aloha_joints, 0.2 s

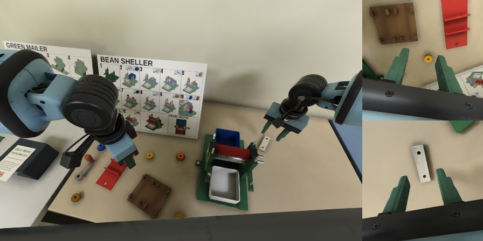R joints 118 61 -113 102 -91 71 -99, 478 -363 874, 0 0 -100, 65 76 0, 44. L joints 129 37 -108 129 95 -77 38, 364 138 963, 1 2 -100, 77 63 2, 43. Torso joints 440. Base. Head -3 50. Camera 172 -4 1347, 64 -3 -77, -5 -100 0
[2.249, 0.654, -1.888, 2.247, 1.651, -1.340, 0.664, 0.39, 2.064, 1.069, -1.975, 1.781, -1.589, 1.246, -1.727, 0.40, 0.440, 0.000, 0.000, 0.000, -0.049, 0.880]

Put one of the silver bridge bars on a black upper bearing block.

[2.249, 0.653, -1.888, 2.246, 1.651, -1.340, 0.664, 0.39, 2.037, 1.055, -1.994, 1.762, -1.607, 1.209, -1.721, 0.40, 0.440, 0.000, 0.000, 0.000, -0.049, 0.880]
